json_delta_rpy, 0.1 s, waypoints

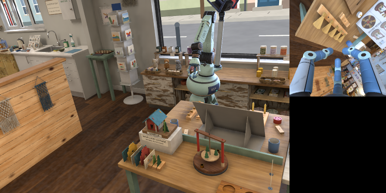R 215 -377 262, 31 -49 -82, 54 -62 57, 28, tips 0 -22 146, 19 11 147, -19 11 147. Base. Camera 1641 -1561 987, -81 41 -42, 50 85 -14

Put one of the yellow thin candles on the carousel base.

{"arm": {"position": {"x": -0.8, "y": -0.1, "z": 0.5}, "rotation": {"roll": 0.2, "pitch": -0.1, "yaw": -0.1}, "grip": 0.19, "thumb": {"thumb_x": 0.0, "thumb_y": 0.0, "thumb_z": 0.5}, "index": {"index_x": 0.3, "index_y": 0.1, "index_z": 0.1}, "middle": {"middle_x": -0.3, "middle_y": 0.2, "middle_z": 0.1}}, "base": {"forward": 18.5, "left": 8.5, "turn_left": -1.9}}
